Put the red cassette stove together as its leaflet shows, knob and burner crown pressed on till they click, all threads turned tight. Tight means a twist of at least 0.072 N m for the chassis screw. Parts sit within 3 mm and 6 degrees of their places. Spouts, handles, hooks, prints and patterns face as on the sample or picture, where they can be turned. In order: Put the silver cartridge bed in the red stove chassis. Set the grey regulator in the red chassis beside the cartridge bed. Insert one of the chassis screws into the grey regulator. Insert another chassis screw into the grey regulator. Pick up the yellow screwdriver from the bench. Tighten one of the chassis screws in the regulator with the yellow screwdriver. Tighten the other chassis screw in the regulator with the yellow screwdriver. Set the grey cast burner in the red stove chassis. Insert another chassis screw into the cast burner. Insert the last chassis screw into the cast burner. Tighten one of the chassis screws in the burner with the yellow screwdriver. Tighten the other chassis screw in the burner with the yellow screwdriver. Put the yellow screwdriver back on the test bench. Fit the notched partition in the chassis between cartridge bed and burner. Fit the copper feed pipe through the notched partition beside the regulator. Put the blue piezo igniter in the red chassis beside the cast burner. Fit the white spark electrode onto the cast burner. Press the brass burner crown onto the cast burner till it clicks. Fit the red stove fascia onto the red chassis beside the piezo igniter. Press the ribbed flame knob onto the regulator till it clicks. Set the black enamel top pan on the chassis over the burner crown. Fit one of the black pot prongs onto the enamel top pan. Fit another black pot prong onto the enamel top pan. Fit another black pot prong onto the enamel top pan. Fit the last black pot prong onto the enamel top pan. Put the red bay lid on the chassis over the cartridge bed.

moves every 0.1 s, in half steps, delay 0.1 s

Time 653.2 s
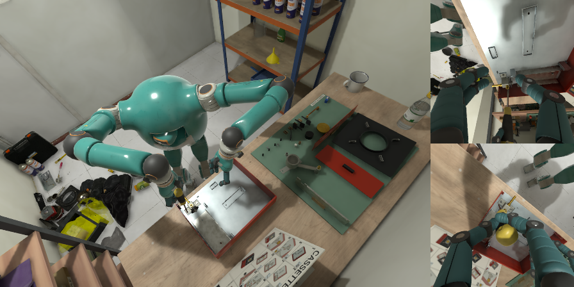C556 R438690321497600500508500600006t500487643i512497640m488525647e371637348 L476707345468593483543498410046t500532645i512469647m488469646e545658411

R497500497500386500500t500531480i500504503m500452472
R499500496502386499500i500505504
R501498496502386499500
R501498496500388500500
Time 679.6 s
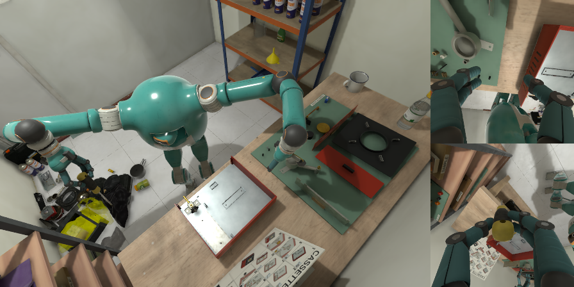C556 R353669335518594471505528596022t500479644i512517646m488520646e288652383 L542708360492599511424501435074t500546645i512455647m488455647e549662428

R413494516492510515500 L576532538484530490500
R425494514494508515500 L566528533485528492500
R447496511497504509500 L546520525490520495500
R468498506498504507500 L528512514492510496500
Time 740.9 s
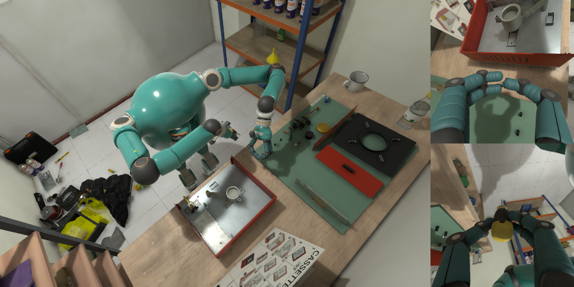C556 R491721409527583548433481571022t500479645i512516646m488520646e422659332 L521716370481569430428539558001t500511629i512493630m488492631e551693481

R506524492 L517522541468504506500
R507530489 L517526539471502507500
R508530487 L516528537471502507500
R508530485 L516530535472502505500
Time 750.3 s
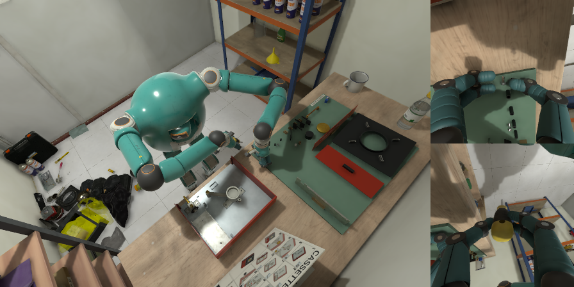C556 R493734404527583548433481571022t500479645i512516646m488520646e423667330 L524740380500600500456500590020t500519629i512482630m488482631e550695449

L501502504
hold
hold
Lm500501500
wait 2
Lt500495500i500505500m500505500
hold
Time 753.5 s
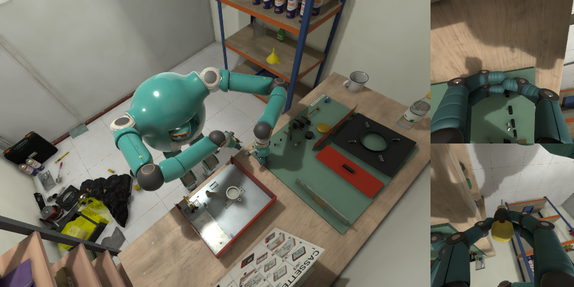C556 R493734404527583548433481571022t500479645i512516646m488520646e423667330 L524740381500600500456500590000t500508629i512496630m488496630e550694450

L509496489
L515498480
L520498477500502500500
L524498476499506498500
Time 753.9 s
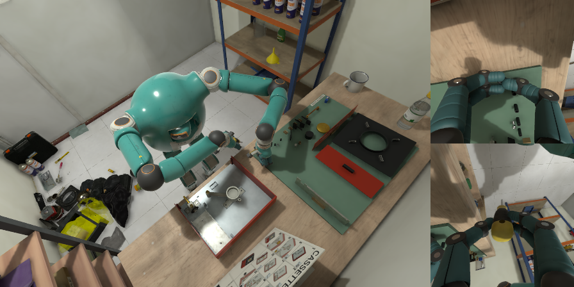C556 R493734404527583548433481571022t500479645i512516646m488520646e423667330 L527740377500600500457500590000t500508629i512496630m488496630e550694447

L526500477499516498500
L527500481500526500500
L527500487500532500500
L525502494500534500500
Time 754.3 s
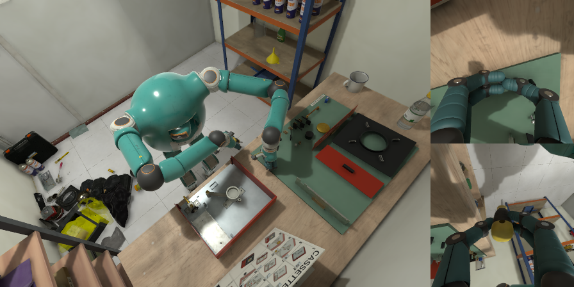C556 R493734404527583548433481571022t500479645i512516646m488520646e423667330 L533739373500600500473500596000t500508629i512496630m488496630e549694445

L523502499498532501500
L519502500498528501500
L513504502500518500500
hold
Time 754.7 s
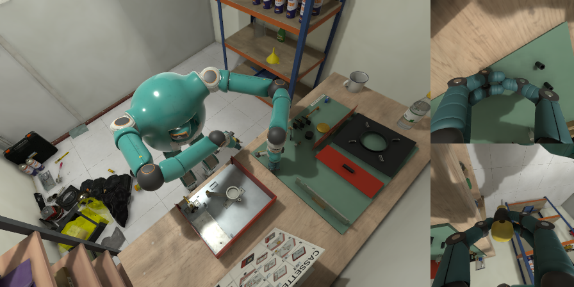C556 R493734404527583548433481571022t500479645i512516646m488520646e423667330 L537740373500600500493500600000t500508629i512496630m488496630e549693446

hold
L500502500
hold
hold
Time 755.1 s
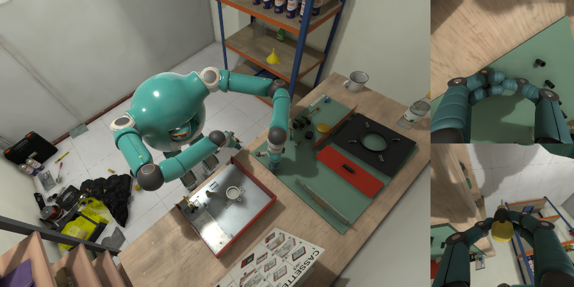C556 R493734404527583548433481571022t500479645i512516646m488520646e423667330 L537740373500600500493500600000t500508629i512496630m488497630e549693446

hold
hold
hold
Li500501500
Lt500501500i500499500m500499500
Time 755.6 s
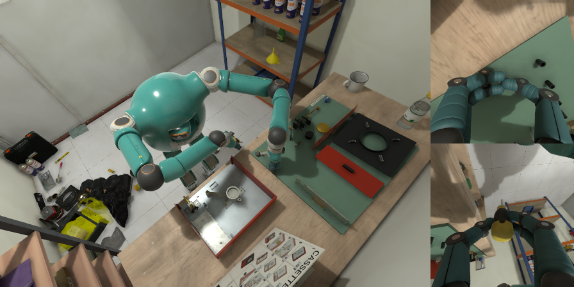C556 R493734404527583548433481571022t500479645i512516646m488520646e423667330 L537740373500600500493500600000t500508629i512496630m488497630e549693446

Lt500503500i500498500m500497500
Lt500504500i500496500m500496500
Lt500505500i500495500m500495500
Lt500508500i500490500m500490500
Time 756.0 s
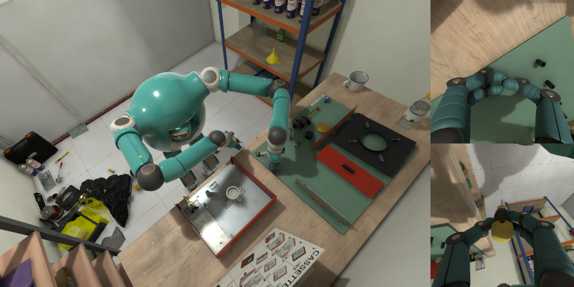C556 R493734404527583548433481571022t500479645i512516646m488520646e423667330 L537740373500600500493500600000t500511629i512494630m488494630e549694446

Lm500491501
hold
hold
Lt500500501m500498501
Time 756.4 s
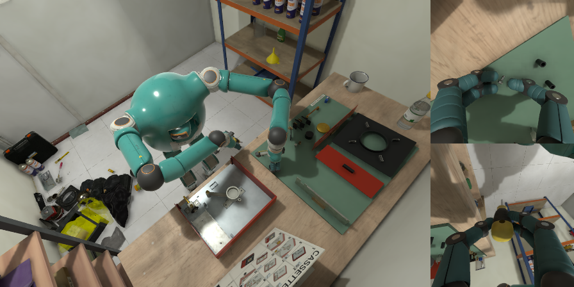C556 R493734404527583548433481571022t500479645i512516646m488520646e423667330 L537740373500600500493500600016t500518629i512485630m488485630e549694446

Lm500498501
L500500500
Lt500499500m500498501
hold
Lm500498500
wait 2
L500496500
L500490500500498500500
L500484500500490500500m500501500
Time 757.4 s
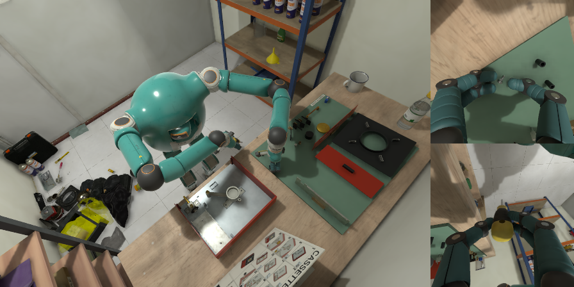C556 R493734404527583548433481571022t500479645i512516646m488520646e423667330 L537740373500600500493500600016t500517630i512484630m488483631e550693446

L500482500500478500500
L501486497500462500500
L501492497500448500500
L501496497500438500500
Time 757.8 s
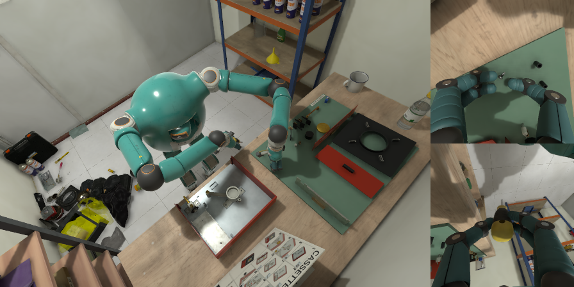C556 R493734404527583548433481571022t500479645i512516646m488520646e423667330 L537737373500600500472500596016t500517630i512484630m488484630e549692446

L501498497500434500500
L501500497500434500500
L502500499499434498500
L502500499499434498500
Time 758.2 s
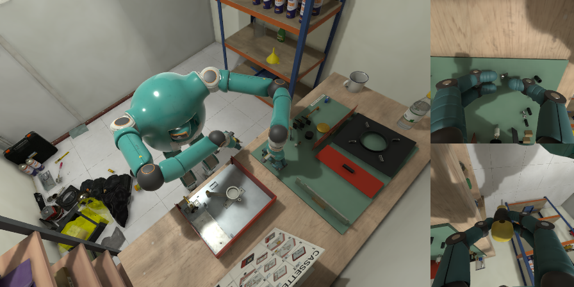C556 R493734404527583548433481571022t500479645i512516646m488520646e423667330 L537736372500600499429500571016t500517630i512484630m488484630e549692445

L501500497500434500500
L501500497500432500500
L499500498500432500500
L499500498500434500500
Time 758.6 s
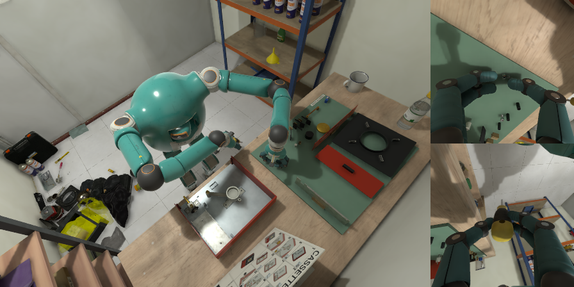C556 R493734404527583548433481571022t500479645i512516646m488520646e423667330 L538736372500600499406500533016t500517630i512484630m488484630e549693445

L501500497500434500500
L501500497500434500500
L502500499500434500500
L502500499499438498500e503482501
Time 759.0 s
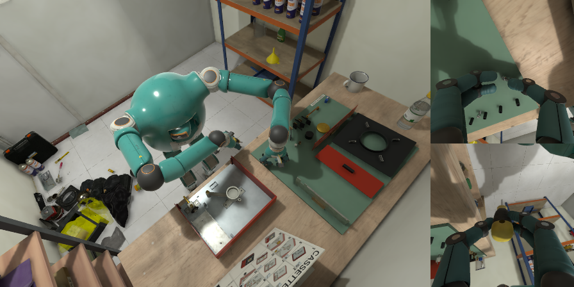C556 R493734404527583548433481571022t500479645i512516646m488520646e423667330 L538736372500600499403500477016t500517630i512484630m488484630e549694444

L499502498499446498500
L499500498500460500500
L500500500500474500500
L502498499500488500500
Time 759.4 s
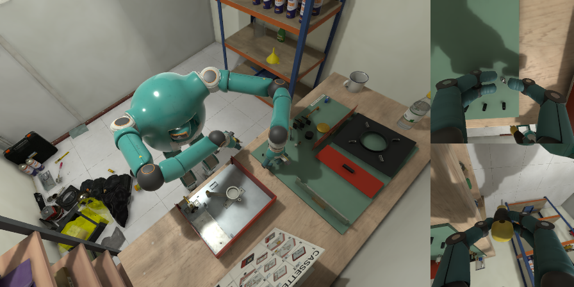C556 R493734404527583548433481571022t500479645i512516646m488520646e423667330 L538736371501600499417500444016t500517630i512484630m488484630e549691444

hold
L500500500
L500500500500500500500
hold
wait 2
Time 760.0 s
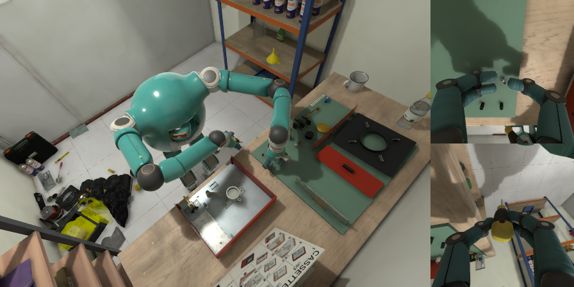C556 R493734404527583548433481571022t500479645i512516646m488520646e423667330 L538736371501600499419500442016t500517630i512484630m488484630e549691444

L498506501
L498510501
L498514501
L498514501
L500512500
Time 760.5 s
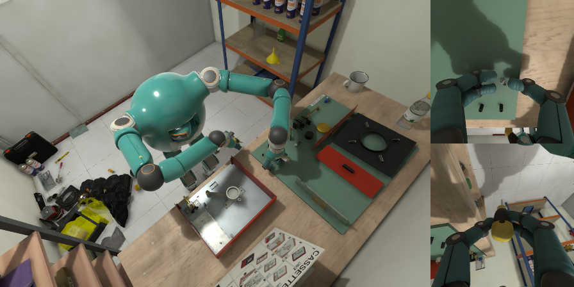C556 R493734404527583548433481571022t500479645i512516646m488520646e423667330 L538738371501600500419500442016t500517630i512484630m488484630e549693445

L500510500
L500508500
L500506500
hold
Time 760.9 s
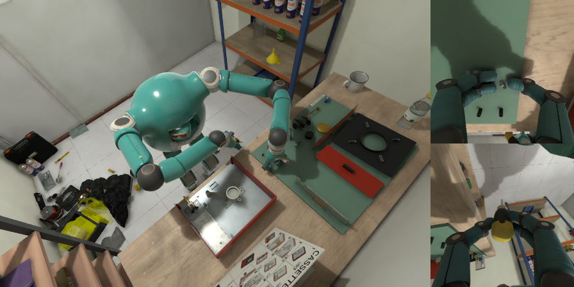C556 R493733404527583548433481571022t500479645i512516646m488520646e423667330 L538740371501600499419500442016t500517629i512484630m488484630e549693445

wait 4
Lt500496500i500504500m500505500
L500502500
Lt500496500i500504500
Lt500497500i500504500m500505500
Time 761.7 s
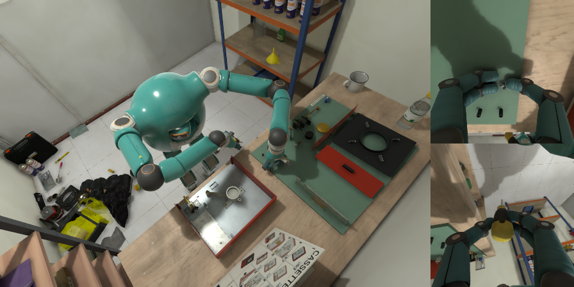C556 R493734404527583548433481571022t500479645i512516646m488520646e423667330 L538740371501600499419500442009t500514629i512487630m488487630e549693445

Lt500497500i500504500m500505500
Lt500497500i500504500
Lt500496500i500505500m500505500
Lt500501500m500499500
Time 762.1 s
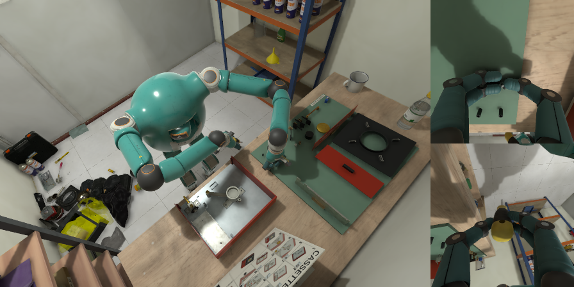C556 R493734404527583548433481571022t500479645i512516646m488520646e423667330 L538740371501600499419500442002t500511629i512492630m488491630e549693445

Lt500500499i500499500m500501500
Li500498500
Lt500499500i500499500m500502500
L500500500
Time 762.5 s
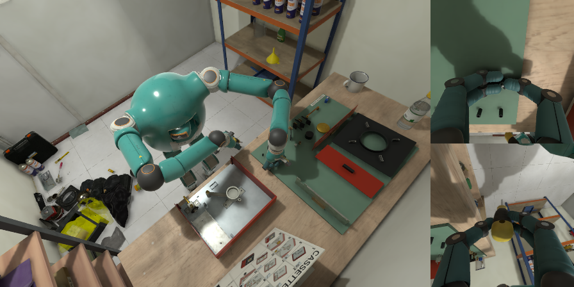C556 R493734404527583548433481571022t500479645i512516646m488520646e423667330 L538740371501600500419500442001t500511629i512493630m488492630e549693445

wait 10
L500498500
L500496500
L500490500
L500486500
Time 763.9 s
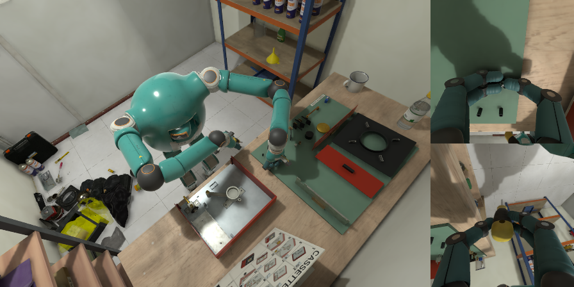C556 R493734404527583548433481571022t500479645i512516646m488520646e423667330 L538740371501600500419500442001t500511629i512493630m488492631e549693445

L500484500t500499500
L500486500
L500488500
L500490500m500502499
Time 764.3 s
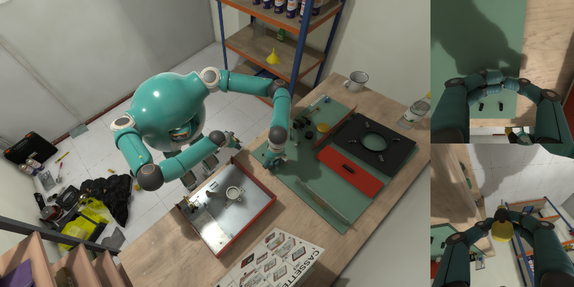C556 R493734404527583548433481571022t500479645i512516646m488520646e423667330 L538737371501600499419500442001t500511629i512493630m488492631e549691444

hold
Li500501500
hold
hold
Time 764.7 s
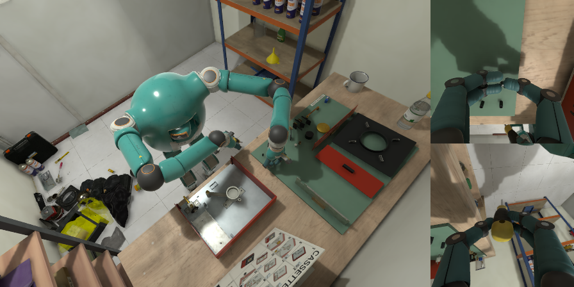C556 R493734404527583548433481571022t500479645i512516646m488520646e423667330 L538736371501600499419500442001t500511629i512494630m488492631e549691444

hold
Rt500536480i500469483 Le499518496
Le496536493
Le492542490
Le491538490
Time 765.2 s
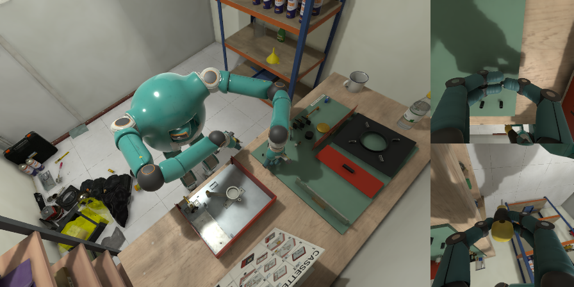C556 R494733404527583548433481571022t500479644i512517646m488520646e423667330 L538735371501600499419500442000t500511629i512494630m488492631e548697443

L500498500
L500496500
L500492500
L500488500
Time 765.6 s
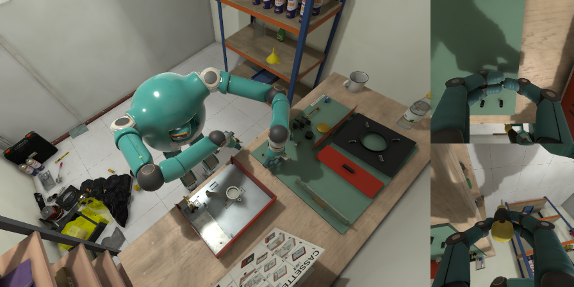C556 R493733404527583548433481571022t500479644i512517646m488520646e423667330 L538735371501600499419500442000t500511629i512494630m488492631e548700442

L500482500
L500478500
L500482500
L498492501496504499500
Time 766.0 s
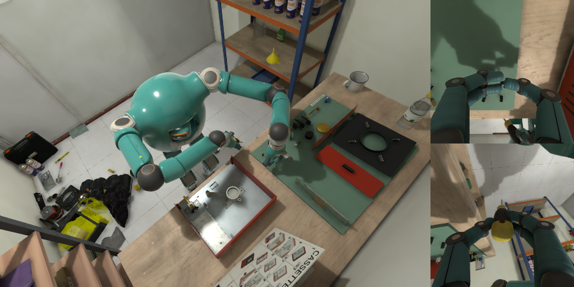C556 R493734404527583548433481571022t500479644i512517646m488520646e423667330 L538730372501600499419500442000t500511629i512494630m488492631e548697442

L495496504491510497500
L494494508485516492500
L493490511480520492500
L491490511478524490500
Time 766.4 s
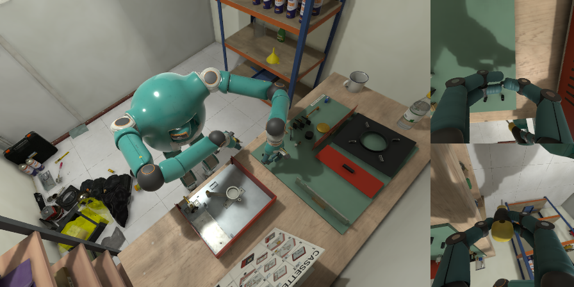C556 R493734404527583548433481571022t500479644i512517646m488520646e423667330 L537729372504599490414499449000t500511629i512494630m488492631e549697445

L493492511478524490500
L494494513478524490500
L494492513476526491500
L491492511476526491500
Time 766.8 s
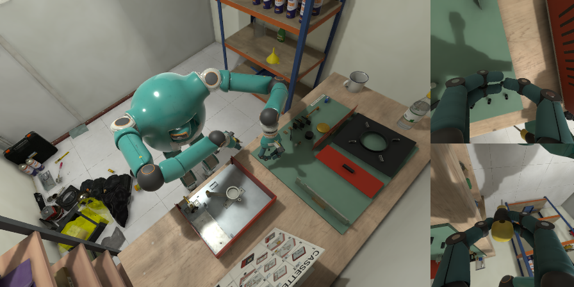C556 R493734404527583548433481571022t500479644i512517646m488520646e423667330 L535727374509596472406499466000t500511629i512494630m488492631e551698456

L491494511475526489500
L493496511475524489500
L494496513476524491500
L492498513478526490500
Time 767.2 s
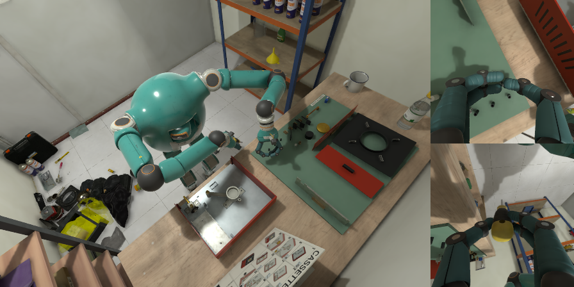C556 R493734404527583548433481571022t500479644i512517646m488520646e423667330 L534726376509588454401502485000t500511629i512494630m488492631e551698469

L493498511478526490500
L493498511476524491500
L493498511475524489500
L493500511475526489500
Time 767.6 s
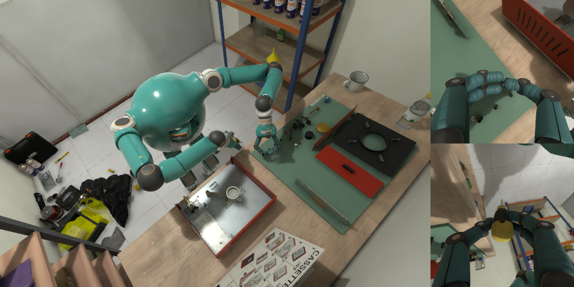C556 R493734404527583548433481571022t500479644i512517646m488520646e423667330 L532725379505576436401511505000t500511629i512494630m488492631e549697487

L493500511476526491500
L493502511476524491500
L493502511476524491500
L493502511477526488500
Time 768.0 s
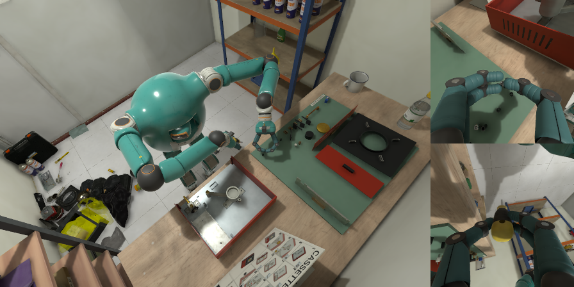C556 R493734404527583548433481571022t500479644i512517646m488520646e423667330 L530725381496563423404520521000t500511629i512494630m488492631e545695499

L495502510477526488500
L494504508476524491500
L494506508476524491500
L495506510475526489500
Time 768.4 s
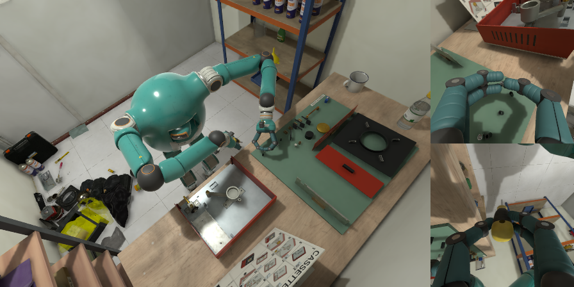C556 R493734404527583548433481571022t500479644i512517646m488520646e423667330 L528725383485550415412533534000t500511629i512494630m488492631e541698508

L495508510477522488500e480540521
L496512508482518491500
L495512504487514494500
L498512501492508496500
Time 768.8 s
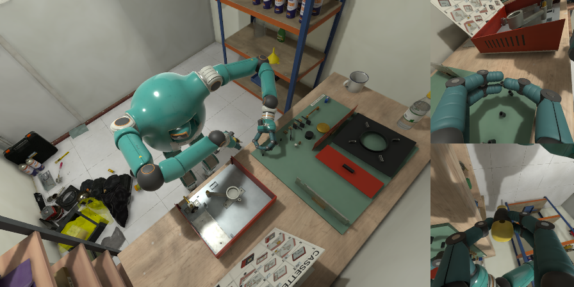C556 R493734404527583548433481571022t500479644i512517646m488520646e423667330 L527727384476539411420543541000t500511629i512494630m488492631e537708511

L498510501
hold
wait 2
L500502500
L500506500
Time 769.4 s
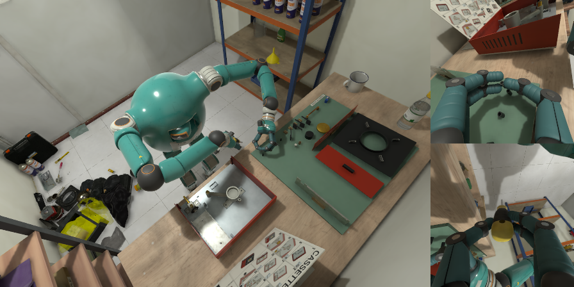C556 R493734404527583548433481571022t500479644i512517646m488520646e423667330 L527728385475538411420545541000t500511629i512494630m488492631e536710511

L502510499
L502510499
L500510500
L500508500
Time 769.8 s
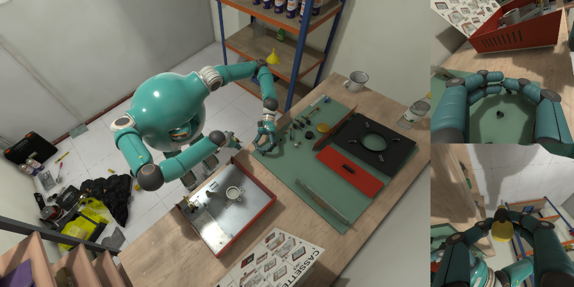C556 R493734404527583548433481571022t500479644i512517646m488520646e423667330 L527730384475538411420545541000t500511629i512494630m488492631e535712511

hold
hold
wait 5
L498498501497500499500
L498498501493500498500
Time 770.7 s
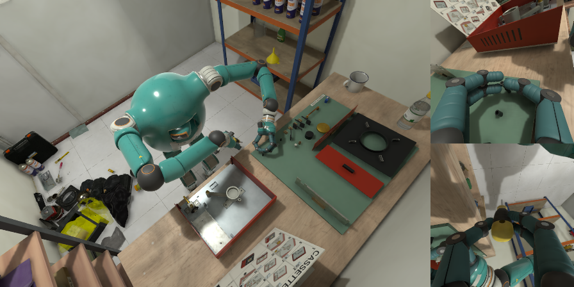C556 R493734404527583548433481571022t500479644i512517646m488520646e423667330 L527731384475538411421545541000t500511629i512494630m488492631e535713511

L499498498491502497500
L499498498491502497500
L499500498493500498500
L498504501
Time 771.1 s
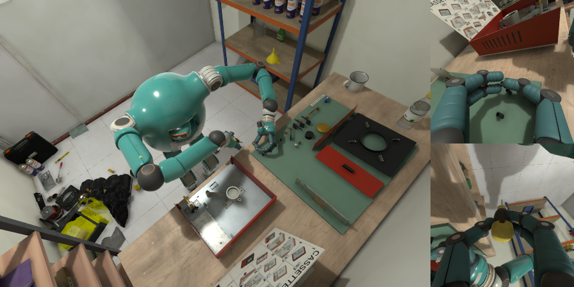C556 R493734404527583548433481571022t500479644i512517646m488520646e423667330 L527731384475533409422549539000t500511629i512494630m488492631e533717512

L498506501
L500506500
L500504500
L500504500
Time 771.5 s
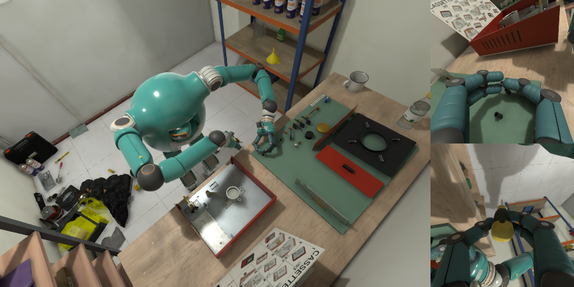C556 R493734404527583548433481571022t500479644i512517646m488520646e423667330 L527732384476532408422549538000t500511629i512494630m488492631e532718512

L500504500
L500504500
hold
hold
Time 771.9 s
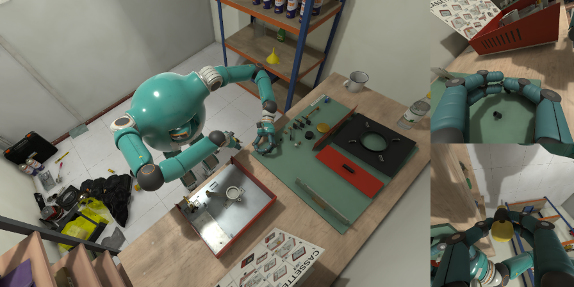C556 R493734404527583548433481571022t500479644i512517646m488520646e423667330 L527733384476532409422549538000t500511629i512494630m488492631e532718512

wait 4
L500502500
hold
L502502499
hold
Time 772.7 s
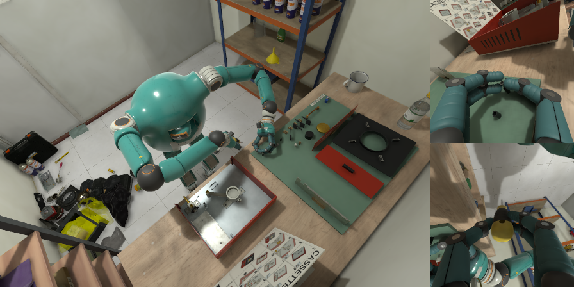C556 R493734404527583548433481571022t500479644i512517646m488520646e423667330 L527733384476532409422549538000t500511629i512494630m488492631e532719512

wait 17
L500502500
hold
hold
hold
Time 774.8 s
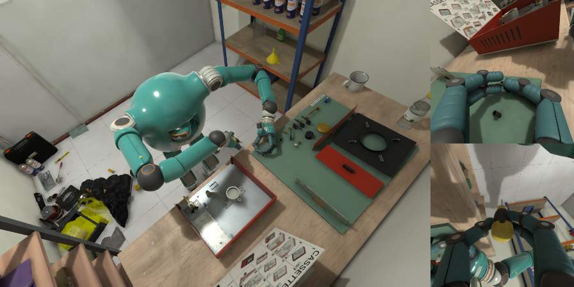C556 R493734404527583548433481571022t500479644i512517646m488520646e423667330 L527733384476532409422549538000t500511629i512494630m488492631e532719512

hold
hold
hold
hold
L501502502
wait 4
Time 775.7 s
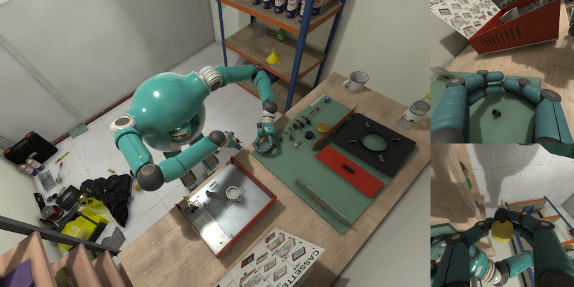C556 R493734404527583548433481571022t500479644i512517646m488520646e423667330 L527733384476532409422549538000t500511629i512494630m488492631e532719512

hold
L497502499
hold
hold
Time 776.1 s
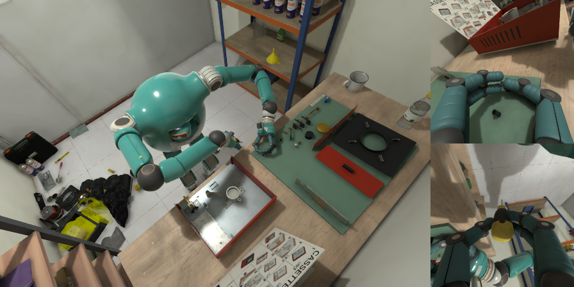C556 R493734404527583548433481571022t500479644i512517646m488520646e423667330 L527734384476532409422549538001t500511629i512494630m488492631e532719512

hold
hold
hold
hold
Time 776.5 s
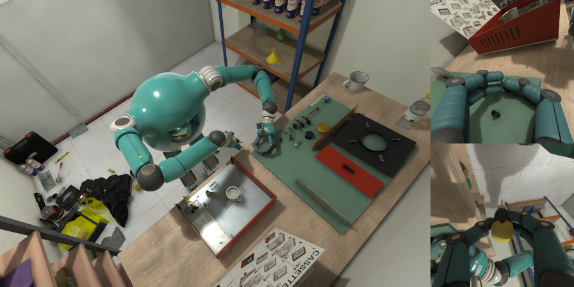C556 R493734404527583548433481571022t500479644i512517646m488520646e423667330 L527734384476532409422549538001t500511629i512494630m488492631e532719512

L500502500
L501502502
L501502502
hold
hold
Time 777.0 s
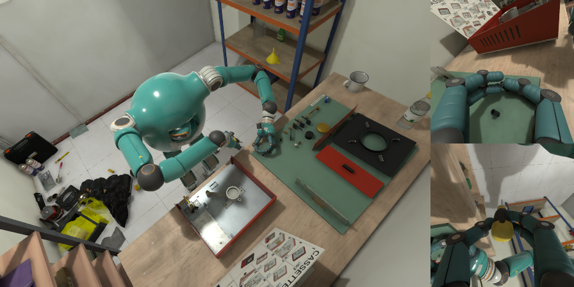C556 R493734404527583548433481571022t500479644i512517646m488520646e423667330 L527734384476532409422549538001t500511629i512494630m488492631e531720512

Lm500501499
Lt500501500m500501500
Lt500502500i500498500m500498500
Lt500503500i500497500m500497500
